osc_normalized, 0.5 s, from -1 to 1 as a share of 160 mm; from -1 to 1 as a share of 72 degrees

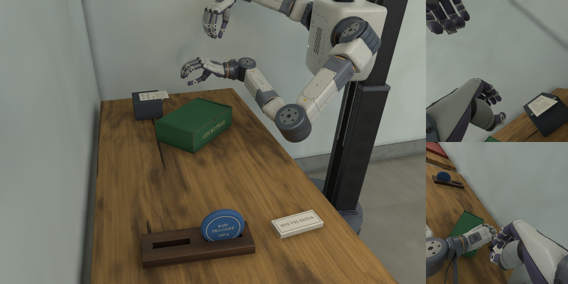R 510 10 316, 12 10 -99, 76 63 16, 14, tips 15 32 124, 21 61 126, 4 61 125, -12 62 122, -27 64 109. L 626 71 171, 81 7 -58, -58 -2 -82, 26, tips 15 -26 124, 21 -66 125, 4 -68 125, -13 -68 122, -27 -70 109. Base. Camera 606 1280 607, -5 -86 -51, -100 6 0

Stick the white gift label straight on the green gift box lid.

[-0.004, -0.083, 0.131, 0.010, -0.010, -0.049, 0.71, 0.000, 0.000, 0.000, 0.000, 0.000, 0.000, 0.000, 0.000, 0.000, 0.000, 0.000, 0.000, 0.000, 0.000, 0.000, 0.220, -0.467, -0.438, -0.016, -0.062, 0.084, 0.46, 0.000, 0.000, 0.000, 0.000, 0.000, 0.000, 0.000, 0.000, 0.000, 0.000, 0.000, 0.000, 0.000, 0.000, 0.000, 0.000, 0.000, 0.000]
